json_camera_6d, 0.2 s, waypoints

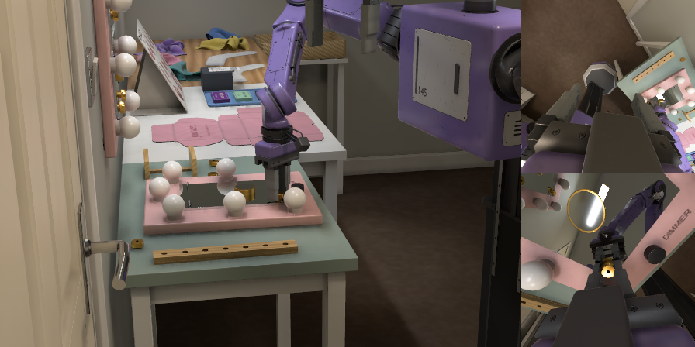R 38 43 1850, 2 95 31, 68 -24 70, 24. L 126 -206 1299, 2 95 31, -73 -20 65, 94. Base. Camera 662, -2 -95 -31
{"right": {"position": [0.038, 0.043, 1.850], "rotation": [-0.737, -0.193, 0.648, 0.676, -0.239, 0.697], "gripper": 0.024}, "left": {"position": [0.126, -0.206, 1.299], "rotation": [-0.681, 0.239, -0.693, -0.733, -0.199, 0.651], "gripper": 0.094}, "base": [0.000, 0.000, 0.000]}

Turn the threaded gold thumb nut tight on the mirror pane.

{"right": {"position": [0.038, 0.043, 1.850], "rotation": [-0.349, -0.281, 0.894, 0.937, -0.124, 0.327], "gripper": 0.000}, "left": {"position": [0.126, -0.205, 1.299], "rotation": [-0.681, 0.239, -0.693, -0.732, -0.200, 0.651], "gripper": 0.094}, "base": [0.000, 0.000, 0.000]}
